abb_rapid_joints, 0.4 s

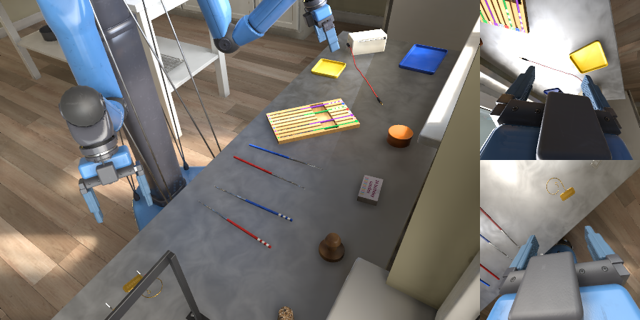R joints 36 -3 134 0 -112 -3, 365 -423 129, 26 -19 -95, -55 -83 1, 94. L joints 25 6 128 0 -114 -158, 451 385 153, 31 14 -94, -71 70 -13, 94. Torso joints 662. Camera 877 -632 683, -47 55 -69, 82 57 -10
T_ROB_R: MoveAbsJ [36.0,-3.5,134.1,0.1,-111.8,-2.7], vmax, fine, tool0;
T_ROB_R: g_MoveTo 93.8;
T_ROB_L: MoveAbsJ [24.5,6.4,127.5,0.0,-114.0,-157.9], vmax, fine, tool0;
T_ROB_L: g_MoveTo 93.8;
Set_torso [661.7];

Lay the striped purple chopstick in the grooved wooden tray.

Stop;
